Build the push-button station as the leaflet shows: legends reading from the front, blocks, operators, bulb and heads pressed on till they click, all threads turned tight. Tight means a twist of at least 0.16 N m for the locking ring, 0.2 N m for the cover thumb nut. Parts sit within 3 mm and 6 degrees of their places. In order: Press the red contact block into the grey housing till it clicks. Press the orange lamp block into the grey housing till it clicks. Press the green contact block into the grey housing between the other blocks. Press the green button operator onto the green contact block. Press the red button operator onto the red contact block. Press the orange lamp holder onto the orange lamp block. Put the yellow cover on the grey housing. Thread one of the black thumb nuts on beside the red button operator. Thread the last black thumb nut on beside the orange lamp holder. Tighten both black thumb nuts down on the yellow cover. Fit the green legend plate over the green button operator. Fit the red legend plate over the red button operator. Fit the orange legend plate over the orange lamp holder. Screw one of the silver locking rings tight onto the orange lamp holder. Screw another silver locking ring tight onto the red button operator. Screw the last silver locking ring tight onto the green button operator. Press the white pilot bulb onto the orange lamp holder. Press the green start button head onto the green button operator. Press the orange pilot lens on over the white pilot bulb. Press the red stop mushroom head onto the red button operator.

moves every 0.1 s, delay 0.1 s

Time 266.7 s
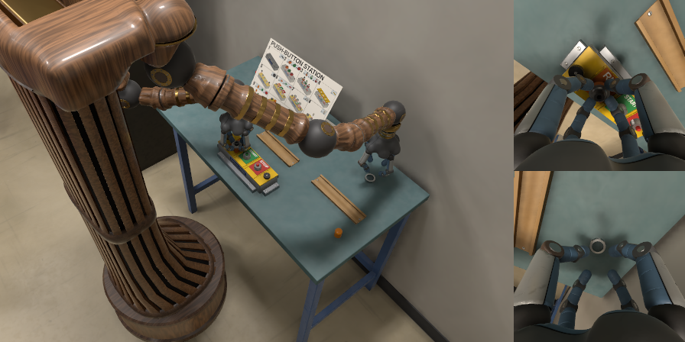C551 R622842534501600499592500540056t500462679i537500679m500537679r463500679e546735470 L486845563500600500580500560034t500527678i527499678m497473678r473502678e383791576

L498499500500499500500
hold
Li484508491m508516492r517491491
hold
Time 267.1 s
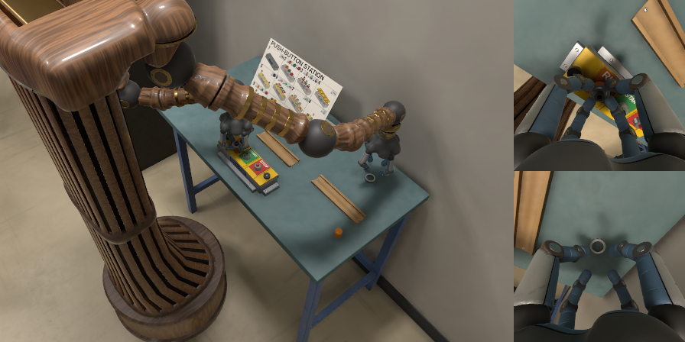C551 R622842534501600499592500540056t500462679i537500679m500537679r463500679e546735470 L486845563500600500582500558034t500527678i527499678m497473678r473502678e383791576

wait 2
Re497507506
Re493514508 Li483509491m509516492
Re491517509
Re490517510
